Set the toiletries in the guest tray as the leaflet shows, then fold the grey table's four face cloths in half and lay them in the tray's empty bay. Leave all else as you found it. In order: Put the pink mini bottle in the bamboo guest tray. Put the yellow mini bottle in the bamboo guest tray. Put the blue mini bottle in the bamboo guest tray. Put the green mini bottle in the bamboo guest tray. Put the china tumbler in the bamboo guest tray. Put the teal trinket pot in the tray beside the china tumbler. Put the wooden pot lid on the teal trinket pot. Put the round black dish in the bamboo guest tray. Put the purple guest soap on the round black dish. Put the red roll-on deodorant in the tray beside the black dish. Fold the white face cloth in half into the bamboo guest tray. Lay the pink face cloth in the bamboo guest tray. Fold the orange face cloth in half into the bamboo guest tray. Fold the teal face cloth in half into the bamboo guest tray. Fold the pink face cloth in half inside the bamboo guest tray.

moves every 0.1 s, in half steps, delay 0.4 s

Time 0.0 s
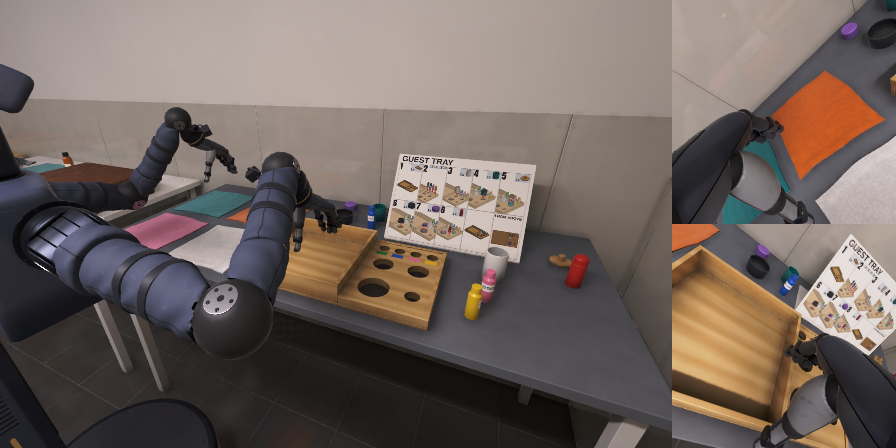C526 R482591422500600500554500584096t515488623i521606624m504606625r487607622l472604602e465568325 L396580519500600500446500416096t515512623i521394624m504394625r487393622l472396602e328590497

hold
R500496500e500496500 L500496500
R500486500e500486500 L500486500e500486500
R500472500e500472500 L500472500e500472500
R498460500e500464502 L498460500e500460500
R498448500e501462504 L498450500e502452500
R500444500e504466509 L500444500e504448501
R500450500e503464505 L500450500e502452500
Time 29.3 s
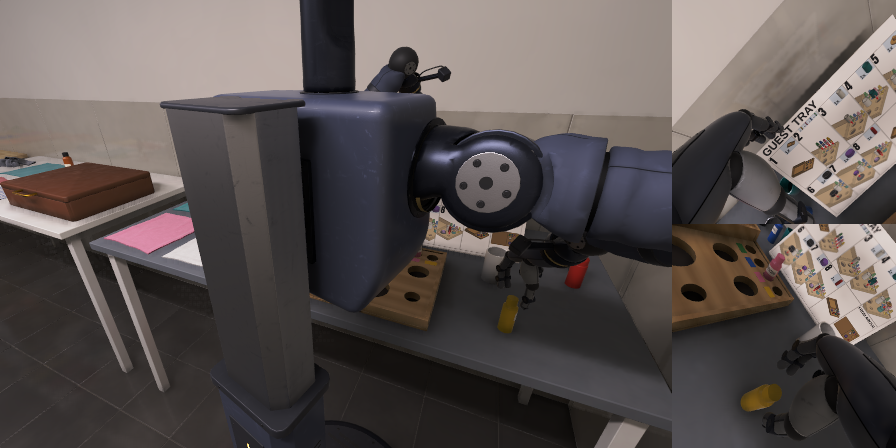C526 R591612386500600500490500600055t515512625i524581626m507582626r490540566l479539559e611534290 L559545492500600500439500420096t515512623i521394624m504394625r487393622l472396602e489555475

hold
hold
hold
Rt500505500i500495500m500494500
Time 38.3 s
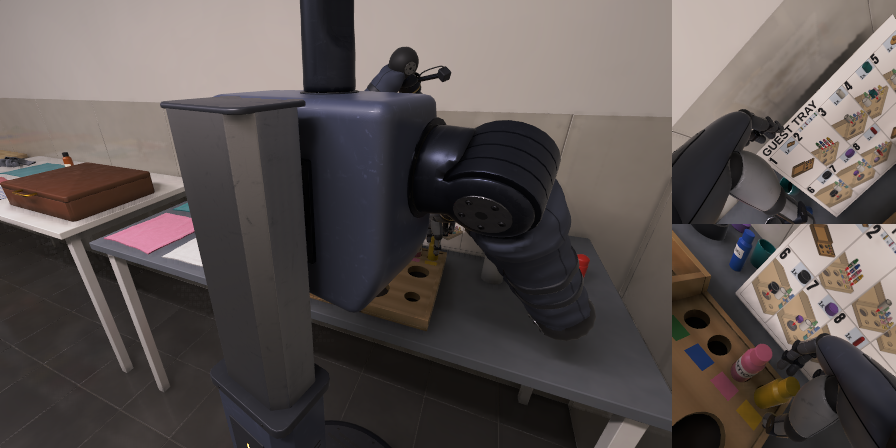C526 R567613451500600502511498599055t515512624i524582626m507581626r490541566l478539560e592593356 L559545492500600500439500420096t515512623i521394624m504394625r487393622l472396602e489555475

R534444482498506500500
R556458472498510500500
R572468464498512500500
R581478458498514502500
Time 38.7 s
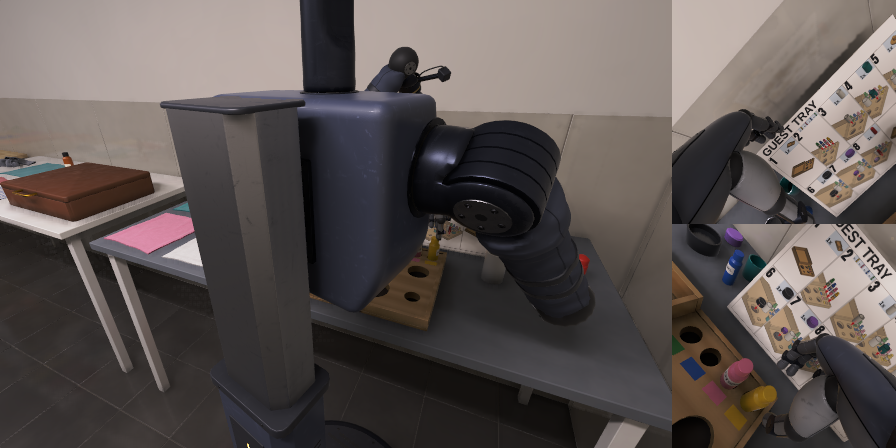C526 R569599451500600502512498599055t515512624i524582626m507581626r490541566l478539560e594589360 L559545492500600500439500420096t515512623i521394624m504394625r487393622l472396602e489555475

R583478458500514502500
R581480460500514500500
R576482461498514500500
R565484467498512500500
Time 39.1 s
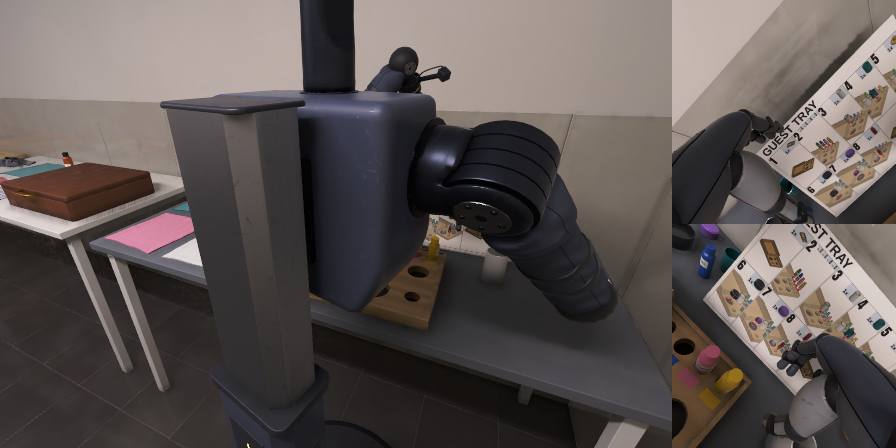C526 R583592444500600501521499598055t515512624i524582626m507581626r490541566l478539560e601585355 L559545492500600500439500420096t515512623i521394624m504394625r487393622l472396602e489555475

R552486473498508500500
R536490482498506500500
R525494488
R511496494500502500500
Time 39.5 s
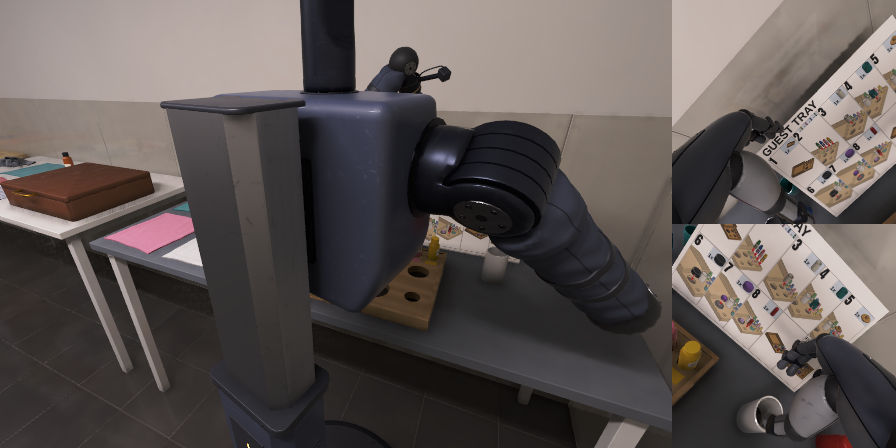C526 R599588435500600501530499595055t515512624i524582626m507581626r490541566l478539560e606582345 L559545492500600500439500420096t515512623i521394624m504394625r487393622l472396602e489555475

hold
hold
hold
Lr500502500
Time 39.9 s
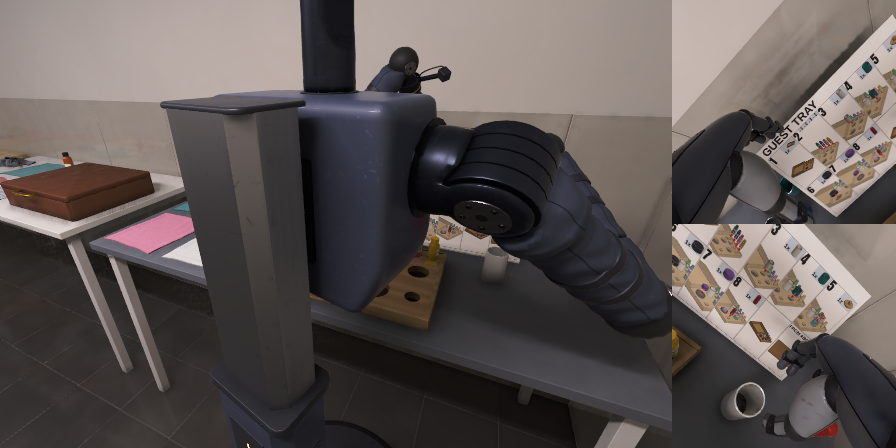C526 R605586432500600500533500594055t515512624i524582626m507581626r490541566l478539560e608580342 L559545492500600500439500420096t515512623i521394624m504394625r487393622l472396602e489555475

Li501500500m501500500r500520501l501508504
R500500500 Li502500500r501552487l503537506
Lm502500500r502563458l507561486
Li502500500r502544447l507556457
Lr502516459l505528452
Lr501502485l501504471
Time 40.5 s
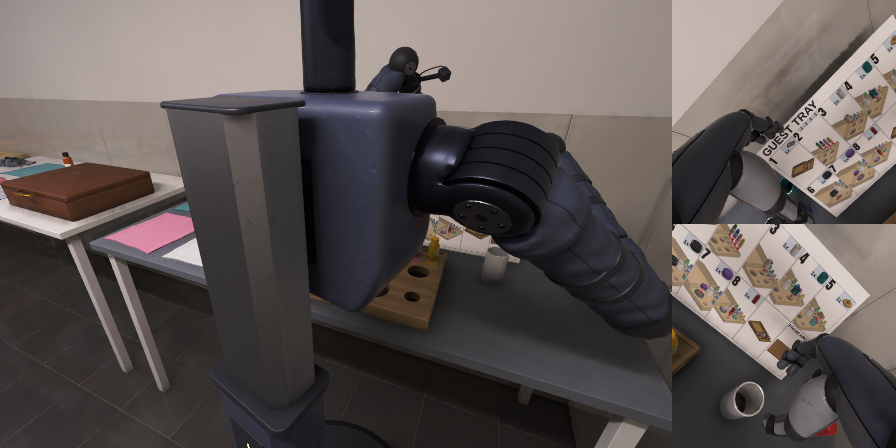C526 R605586432500600500533500594055t515512624i524582626m507581626r490541566l478539560e608580342 L559545492500600500439500420096t515512623i522395624m505394625r488416622l473407607e489555475

Lr500500498l500499493
Lt500496501i500507501m500504500r500500497l500500497
L493506503t500488501i500515501m500512500l500500498
L486514510t500489501i500514501m500512500e476504510
